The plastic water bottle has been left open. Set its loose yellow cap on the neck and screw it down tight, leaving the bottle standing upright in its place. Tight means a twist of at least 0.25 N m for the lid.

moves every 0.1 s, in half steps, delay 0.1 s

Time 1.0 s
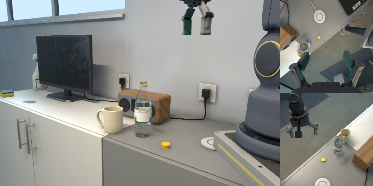C513 R542496413502600504526503403096e559427340

hold
R496508505508492502500
R489522516520482507500
R479548528531470510500
R472578539543460510500
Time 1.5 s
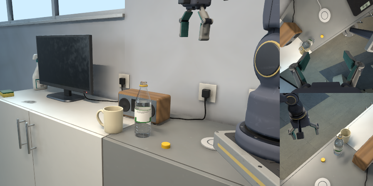C513 R540500416498599514535514407096e560427338

R471600542548454507500
R471612538548454502460
R476618530538456494460
R480620526524458486460
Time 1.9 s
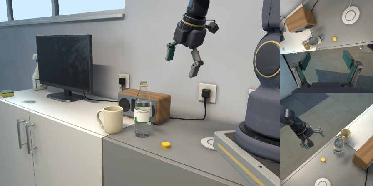C513 R534523424485589543562542434090e559427341

R484624523511458480463
R486626520500458477500
R485624514484456472500
R488620512463454468500
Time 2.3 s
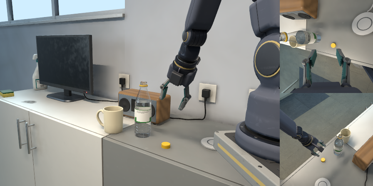C513 R530551429485590542586533460056e552433367

R491604508451454468500e467576603
R495582503452458473500
R497556502464468482500
R499536503482482492500
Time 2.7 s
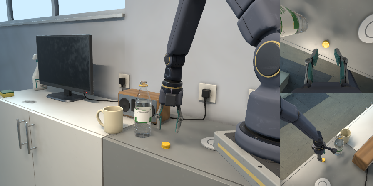C513 R528572431498600506599503486050e545450389

R498520501492492498500
hold
hold
hold
hold
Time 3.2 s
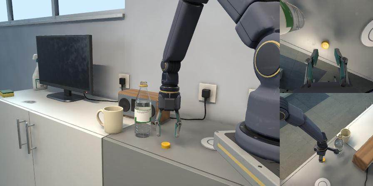C513 R528575431500600499600500492050e544455395

R498508504
R495516507
R495528507
R496536505500500500493
R498532501
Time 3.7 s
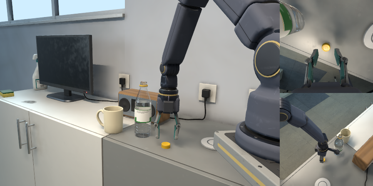C513 R527579432500600500600500491050e543458397

R499526503
R500518500
R500510500
R500504500
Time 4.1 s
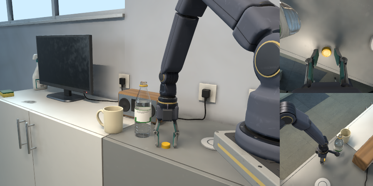C513 R527585433500600499600500491045e542463400

R500502500
R500500500500500500460
R500500500500500500460
R500500500500500500461
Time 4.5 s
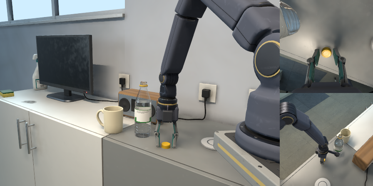C513 R527586433500600499600500491039e542463400

hold
hold
hold
hold
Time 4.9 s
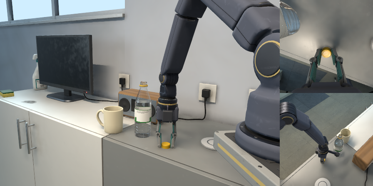C513 R527586433500600500600500491031e542463400

hold
hold
hold
R500484500
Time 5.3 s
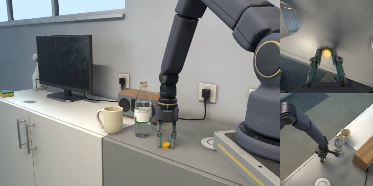C513 R527586433500600500600500491030e542463400

R500462500
R500430500
R499402503500498500500e513436451
R496386505500496500500
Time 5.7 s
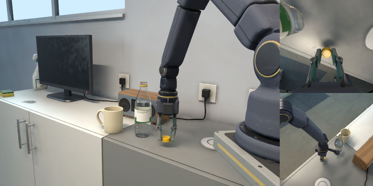C513 R527577433500600500600500491030e544457396

R491380508
R489380516499496498500
R482382524
R470390536498496501500
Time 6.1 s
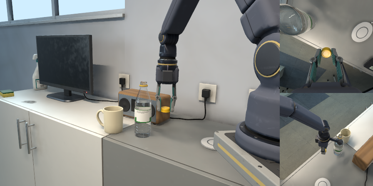C513 R525550435500600501600500494030e548444383

R459400549498496501500
R449422563500496500500
R442450571500496500500
R447484564500496500500
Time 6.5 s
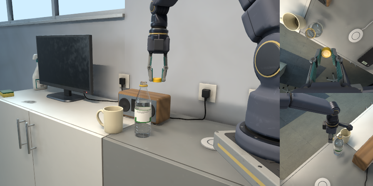C513 R517528445500600500600500497030e547444383

R458508550
R472518535
R487518517501498502500
R496512505
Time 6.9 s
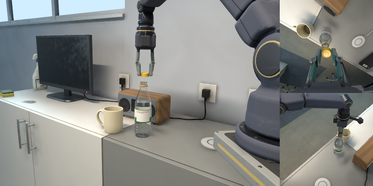C513 R508528456500600500600500499030e541454392

R498506501500500500500
hold
hold
hold
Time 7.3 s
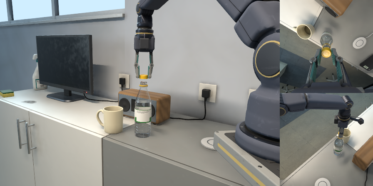C513 R507529457500600500600500500030e540455393

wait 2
R500504500
R500510500
R500514500
R500512500
R500510500
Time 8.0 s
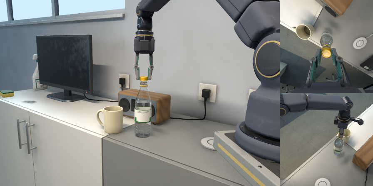C513 R507531457500600500600500500030e540455393

R501510502
R501510502
R500508500
hold
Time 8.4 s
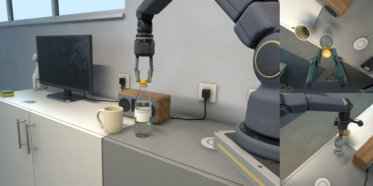C513 R507534457500600500600500500030e540456394

hold
hold
R502504499500508500500
R501508497500524500500
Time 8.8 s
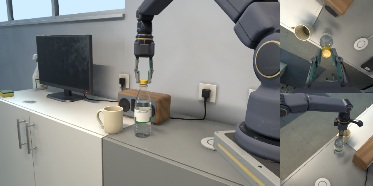C513 R507534457500600500600500500030e540456394

R501514497500548500500
R501518497500576500500
R501520497500592500500
R501522497500598500500
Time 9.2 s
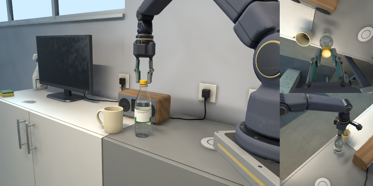C513 R507534457500600500593500464030e538456393

R501522497500600500500
R501522497500598500500
R501522497498598501500
R499522498498600501500
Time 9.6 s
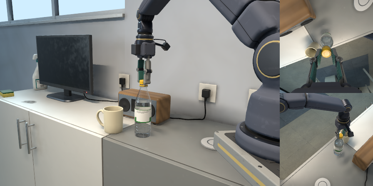C513 R507534457500600500544501410030e535455391

R499522498499600498500
R501522497499598498500
R501522497500598500500
R501522497500600500500
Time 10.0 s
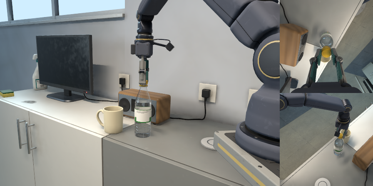C513 R507534457500600500470500405030e531456390

R499522498498600501500
R499522498497598499500
R499522498499598498500
R502522499500600500500
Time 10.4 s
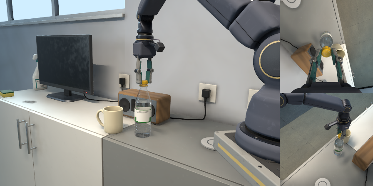C513 R507535457500600500413500451030e527457388

R502522499498600501500
R502522499498600501500
R501522497500598500500
R501522497500598500500
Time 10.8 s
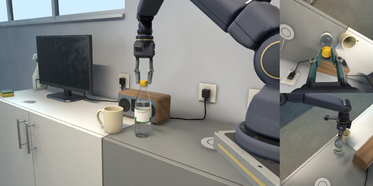C513 R507535457500600500403500525030e523458387

R502524499498584501500
R500524500498562501500
R502522499500536500500
R502522499500516500500
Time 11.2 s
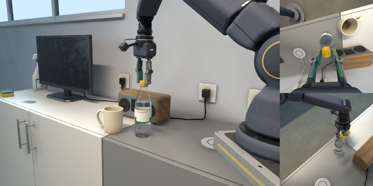C513 R507535457500600500435500576030e520459386

R502522499500506500500
hold
hold
R501526497500522500500
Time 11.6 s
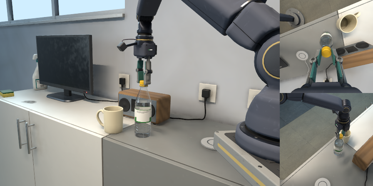C513 R507535457500600500441500581030e520459386

R501530497500544500500
R502530499498552501500
R502530499498552501500
R501530497500552500500
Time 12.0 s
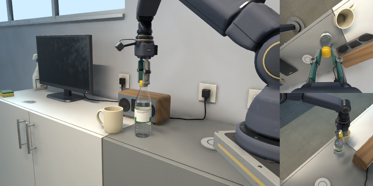C513 R507535457500600500464499593030e519460385

R501530495497552499500
R500530496497552499500
R498530497498548501500
R498530497498532501500
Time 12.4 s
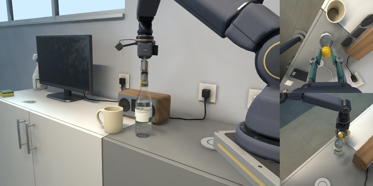C513 R507535457500600501502499600030e517461385

hold
hold
R498520497
R499510498497502499518
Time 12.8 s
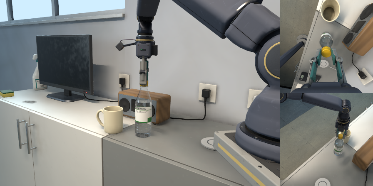C513 R507535457500600501515499599030e516462385

R499508498
hold
hold
hold
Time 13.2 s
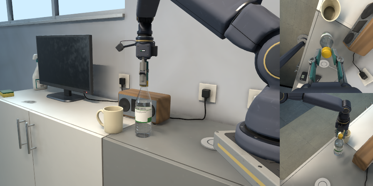C513 R507536457500600500516500599037e516462385

hold
R500496500
R499488498
R501474497503500501500
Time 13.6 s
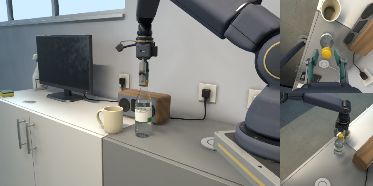C513 R507536457500600500516500599049e516462385

R506454490506500503500
R508440479510500506500
R515438466525500511500e515424419
R521444453537500516500
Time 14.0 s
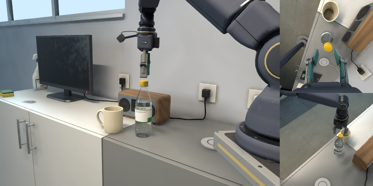C513 R508526454498600505516496599048e518455379

R524458446543500519500
R524472446543500519500e592418400
R520486458531500514500e592444435
R510494473521500508500e565470464
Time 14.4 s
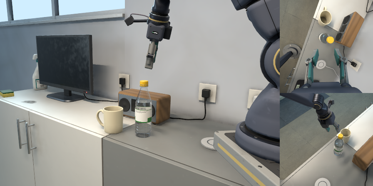C513 R513516443484592536519467593049e532435355

R505498488512500505500
hold
hold
hold
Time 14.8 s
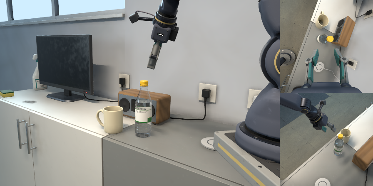C513 R514516440480587545520458589048e541430350

hold
hold
hold
hold
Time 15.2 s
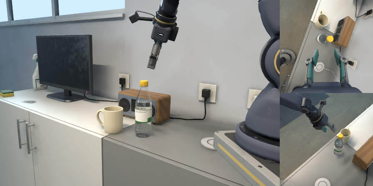C513 R514516440480587545520459589049e540431350

hold
hold
hold
hold
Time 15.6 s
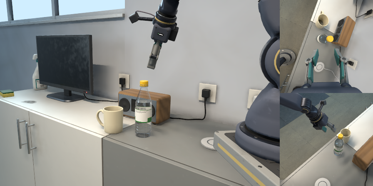C513 R514516440480587545520459589049e540431350

done
